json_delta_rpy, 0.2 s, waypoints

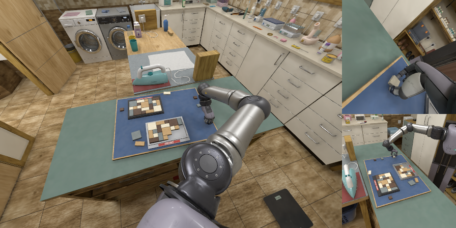R 135 -538 24, 0 0 -100, -80 60 0, 11, tips 13 23 104, 13 56 104, 6 37 59, -8 34 53. Base. Head -57 52. Camera 90 -66 636, 34 -51 -79, -84 -55 0

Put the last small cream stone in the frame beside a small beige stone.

{"arm": {"position": {"x": -0.1, "y": 0.1, "z": -0.1}, "grip": 0.00, "thumb": {"thumb_x": 0.0, "thumb_y": 7.9, "thumb_z": -2.1}, "index": {"index_x": 1.1, "index_y": -7.9, "index_z": -1.9}, "middle": {"middle_x": 0.0, "middle_y": 0.0, "middle_z": -2.4}, "ring": {"ring_x": 0.0, "ring_y": 0.0, "ring_z": -1.5}}, "base": {"forward": 0.1, "left": 0.0, "turn_left": 0.0}}
